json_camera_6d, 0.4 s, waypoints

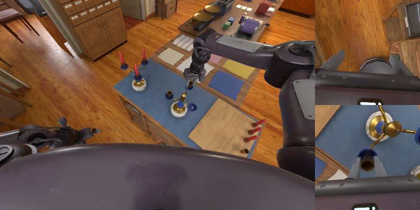R 206 -131 713, 0 49 87, -98 17 -9, 30. L -377 171 606, -16 23 96, 86 -44 25, 110. Base. Camera 1535, 0 -48 -88
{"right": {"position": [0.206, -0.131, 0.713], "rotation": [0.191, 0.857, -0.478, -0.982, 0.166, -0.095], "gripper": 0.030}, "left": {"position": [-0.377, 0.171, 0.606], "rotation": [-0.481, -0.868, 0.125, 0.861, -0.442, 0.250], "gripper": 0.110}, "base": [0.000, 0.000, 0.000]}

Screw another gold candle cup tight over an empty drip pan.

{"right": {"position": [0.205, -0.132, 0.713], "rotation": [-0.302, 0.835, -0.459, -0.953, -0.268, 0.141], "gripper": 0.041}, "left": {"position": [-0.377, 0.171, 0.606], "rotation": [-0.474, -0.870, 0.133, 0.866, -0.434, 0.246], "gripper": 0.110}, "base": [0.000, 0.000, 0.001]}
